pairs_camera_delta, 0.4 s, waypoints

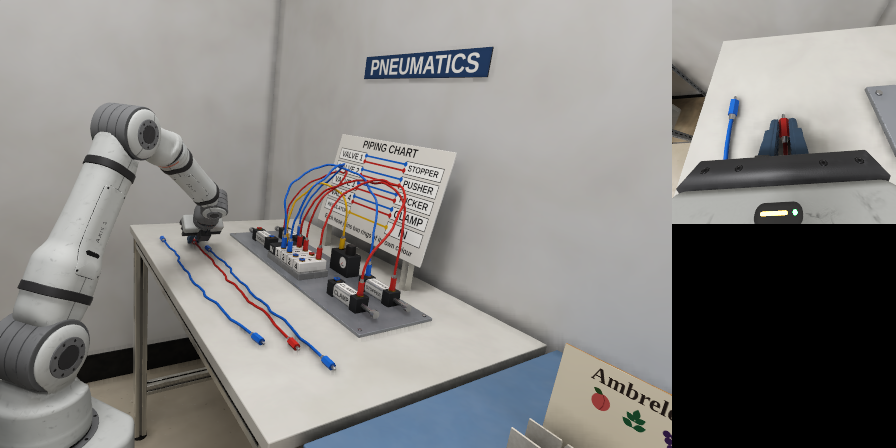R -436 46 1319, -49 45 75, 82 -4 57, 13. Base. Camera 1240, 11 -97 -24

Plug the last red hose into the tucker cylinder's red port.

position x=+1 y=-82 z=-22 rotation rx=-5.6 ry=-7.6 rz=-21.5 grip=-13 | base forward=+0 left=+0 turn_left=+0.0
